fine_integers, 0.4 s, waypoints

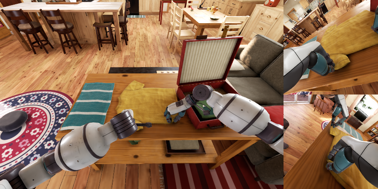R 618 -191 802, 1 2 -100, 2 100 2, 12, tips 21 39 153, 29 75 155, 6 67 155. L 557 68 826, 1 1 -100, -98 -19 -1, 0, tips 21 -47 154, 30 -62 155, 7 -61 154. Base. Head 0 45. Camera 196 0 1448, 71 0 -71, 0 -100 0
61781,-19113,80215,341,31360,273,1182,2137,3859,15340,2948,7481,15493,556,6681,15474,55728,6848,82599,-24190,19925,-21,0,2108,-4697,15373,3045,-6238,15486,675,-6112,15358,0,0,0,-17,7854

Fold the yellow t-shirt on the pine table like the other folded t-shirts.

61737,-18955,80011,337,31378,322,0,2109,4758,15354,2947,6465,15505,556,6082,15475,55753,6852,82587,-24192,19926,-17,25,2575,-8408,13689,2795,-3691,14319,705,-5203,14835,-1,0,1,-15,7854
